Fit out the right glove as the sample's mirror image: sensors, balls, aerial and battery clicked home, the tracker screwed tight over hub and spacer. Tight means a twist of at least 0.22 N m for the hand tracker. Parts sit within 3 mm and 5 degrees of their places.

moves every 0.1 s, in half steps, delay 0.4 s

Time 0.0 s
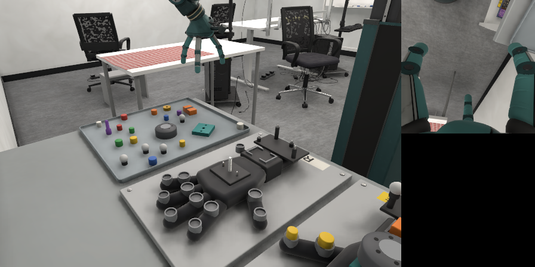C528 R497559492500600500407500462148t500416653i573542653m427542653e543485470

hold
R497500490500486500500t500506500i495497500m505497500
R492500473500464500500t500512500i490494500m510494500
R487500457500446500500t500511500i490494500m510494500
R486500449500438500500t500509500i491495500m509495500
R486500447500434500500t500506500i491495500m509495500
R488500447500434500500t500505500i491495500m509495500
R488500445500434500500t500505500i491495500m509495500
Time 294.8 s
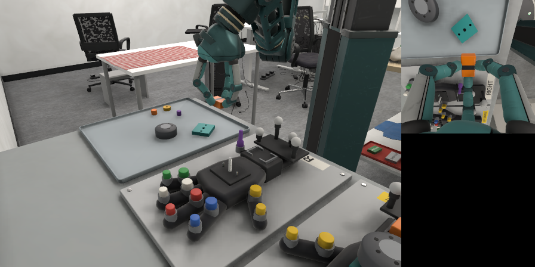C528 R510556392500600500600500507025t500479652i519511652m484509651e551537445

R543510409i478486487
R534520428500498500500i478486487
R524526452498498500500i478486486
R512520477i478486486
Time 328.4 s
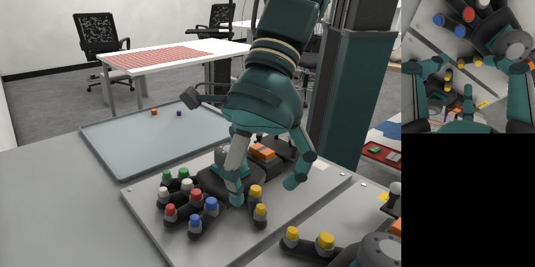C528 R515562327500600501564499577072t500452652i533519652m460523652e543519404

R578506526i504503501
R577502486
R552500450i496498500
R517502431i494496500
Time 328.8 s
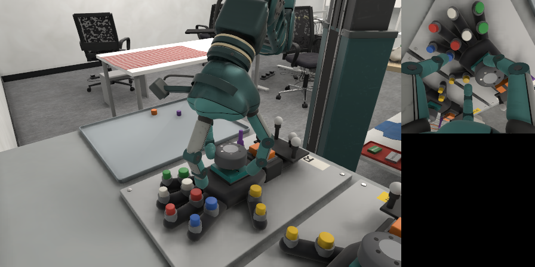C528 R507562339499600499563501578077t500452652i540523652m460523652e540524412

R475500432i491495499
R438498447i490494499
R417502487
R422506526
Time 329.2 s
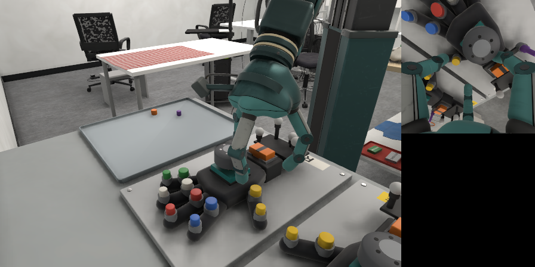C528 R522563338500600500563500577084t500452652i549528653m460523652e547526413

R451506560i507504501
R488506577i510506502
R531504571i511506502
R564506551i509505502
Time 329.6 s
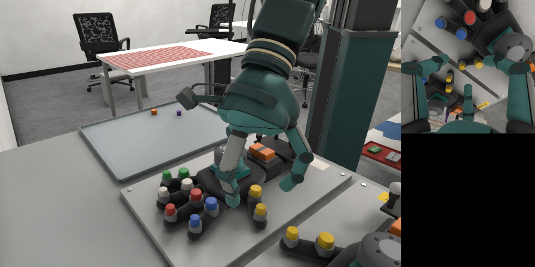C528 R514562327500600500564500577072t500452652i533519651m460523652e542519404

R575504510i502501501
R566502473i499499500
R538502445i496498500
R507502430i493496499
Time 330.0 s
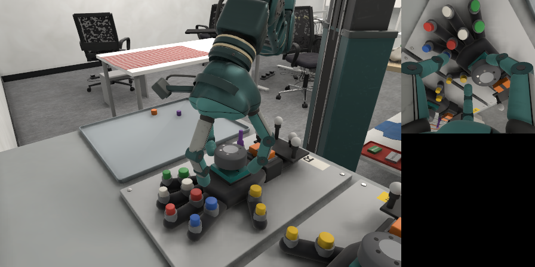C528 R508563340500600500563501578079t500452652i543525652m460523652e541525413

R465498435i489494499
R428498452i489493499
R414504495i498499500
R427506536i502501501
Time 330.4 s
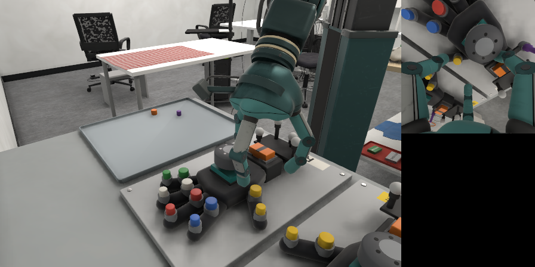C528 R521563339500600500563500577085t500452652i550529653m460523652e547525412

R462504569i506503501
R502504580i509505502
R543504566i510506502
R573506540i506503501
